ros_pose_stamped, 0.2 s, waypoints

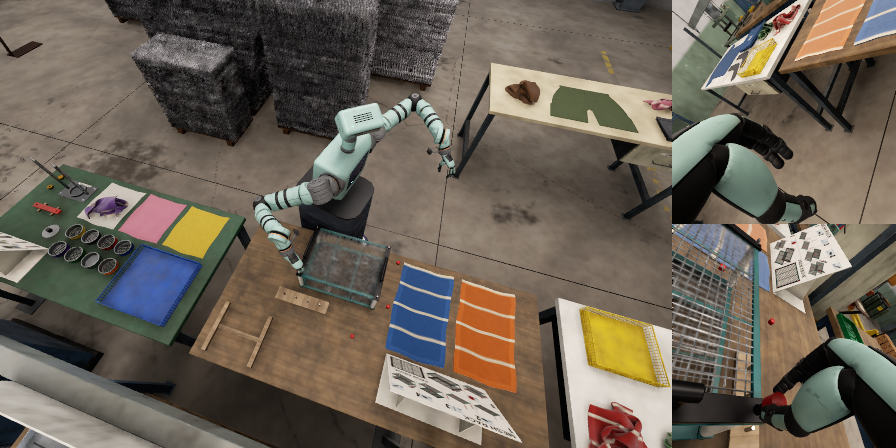R 107 -541 996, 0 0 -100, 93 -38 0, 5, tips 13 27 104, 13 53 105, 5 36 56. L 473 293 1051, 0 0 -100, -96 28 0, 40, tips 13 -13 105, 18 -66 105, 4 -65 105. Base. Camera 462 -874 2125, -25 47 -85, 86 51 2
right_pose: {position: {x: 0.1075, y: -0.5409, z: 0.9956}, orientation: {x: 0.830, y: 0.557, z: -0.002, w: 0.000}}
right_gripper: {position: 0.0050}
right_thumb: {thumb_x: 0.0132, thumb_y: 0.0271, thumb_z: 0.1045}
right_index: {index_x: 0.0129, index_y: 0.0529, index_z: 0.1055}
right_middle: {middle_x: 0.0055, middle_y: 0.0365, middle_z: 0.0557}
left_pose: {position: {x: 0.4726, y: 0.2930, z: 1.0511}, orientation: {x: 0.601, y: -0.800, z: 0.000, w: 0.001}}
left_gripper: {position: 0.0401}
left_thumb: {thumb_x: 0.0127, thumb_y: -0.0130, thumb_z: 0.1047}
left_index: {index_x: 0.0177, index_y: -0.0658, index_z: 0.1054}
left_middle: {middle_x: 0.0039, middle_y: -0.0655, middle_z: 0.1051}
base: {forward: 0.0000, left: 0.0000, turn_left: 0.000}

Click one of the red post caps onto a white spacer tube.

right_pose: {position: {x: 0.1073, y: -0.5404, z: 0.9943}, orientation: {x: 0.830, y: 0.557, z: -0.001, w: 0.001}}
right_gripper: {position: 0.0000}
right_thumb: {thumb_x: 0.0136, thumb_y: 0.0316, thumb_z: 0.1034}
right_index: {index_x: 0.0136, index_y: 0.0482, index_z: 0.1043}
right_middle: {middle_x: 0.0054, middle_y: 0.0365, middle_z: 0.0559}
left_pose: {position: {x: 0.4727, y: 0.2930, z: 1.0510}, orientation: {x: 0.601, y: -0.800, z: 0.000, w: 0.001}}
left_gripper: {position: 0.0405}
left_thumb: {thumb_x: 0.0128, thumb_y: -0.0125, thumb_z: 0.1048}
left_index: {index_x: 0.0177, index_y: -0.0659, index_z: 0.1054}
left_middle: {middle_x: 0.0039, middle_y: -0.0654, middle_z: 0.1052}
